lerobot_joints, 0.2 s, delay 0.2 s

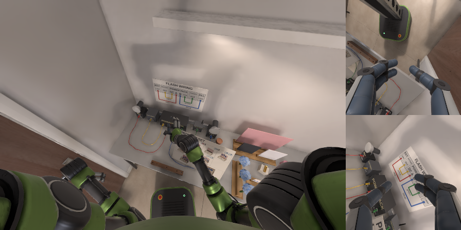R joints -27 -14 126 10 -65 33, 526 -18 1195, 96 19 -18, 26 -49 83, 47, tips 0 -33 145, 12 31 147, -12 31 147. L joints 50 -17 126 -18 -92 -140, 238 429 1046, -2 -27 -96, -7 96 -27, 24, tips 0 21 145, 12 -20 146, -12 -20 146. Torso joints 834. Base. Camera 105 -4 1831, 60 -4 -80, -6 -100 0
{"right_j1.pos": -26.7, "right_j2.pos": -14.1, "right_j3.pos": 125.8, "right_j4.pos": 9.9, "right_j5.pos": -65.2, "right_j6.pos": 32.6, "right_grip.pos": 38, "right_thumb_x.pos": 0.0, "right_thumb_y.pos": -32.9, "right_thumb_z.pos": 145.2, "right_index_x.pos": 11.5, "right_index_y.pos": 31.5, "right_index_z.pos": 146.7, "right_middle_x.pos": -11.5, "right_middle_y.pos": 31.5, "right_middle_z.pos": 146.7, "left_j1.pos": 50.2, "left_j2.pos": -17.3, "left_j3.pos": 126.0, "left_j4.pos": -18.0, "left_j5.pos": -91.8, "left_j6.pos": -140.4, "left_grip.pos": 19, "left_thumb_x.pos": 0.0, "left_thumb_y.pos": 21.1, "left_thumb_z.pos": 145.3, "left_index_x.pos": 11.5, "left_index_y.pos": -20.2, "left_index_z.pos": 146.4, "left_middle_x.pos": -11.5, "left_middle_y.pos": -20.2, "left_middle_z.pos": 146.4, "t1.pos": 833.7, "forward.pos": 0.0, "left.pos": 0.0, "turn_left.pos": 0.0}

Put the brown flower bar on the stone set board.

{"right_j1.pos": -28.5, "right_j2.pos": -10.0, "right_j3.pos": 116.1, "right_j4.pos": 15.5, "right_j5.pos": -78.9, "right_j6.pos": 38.6, "right_grip.pos": 38, "right_thumb_x.pos": 0.0, "right_thumb_y.pos": -33.2, "right_thumb_z.pos": 145.2, "right_index_x.pos": 11.5, "right_index_y.pos": 31.4, "right_index_z.pos": 146.5, "right_middle_x.pos": -11.5, "right_middle_y.pos": 31.4, "right_middle_z.pos": 146.5, "left_j1.pos": 50.2, "left_j2.pos": -17.3, "left_j3.pos": 126.0, "left_j4.pos": -18.0, "left_j5.pos": -91.8, "left_j6.pos": -140.4, "left_grip.pos": 20, "left_thumb_x.pos": 0.0, "left_thumb_y.pos": 21.3, "left_thumb_z.pos": 145.4, "left_index_x.pos": 11.5, "left_index_y.pos": -20.5, "left_index_z.pos": 146.5, "left_middle_x.pos": -11.5, "left_middle_y.pos": -20.5, "left_middle_z.pos": 146.5, "t1.pos": 833.7, "forward.pos": 0.0, "left.pos": 0.1, "turn_left.pos": 0.0}
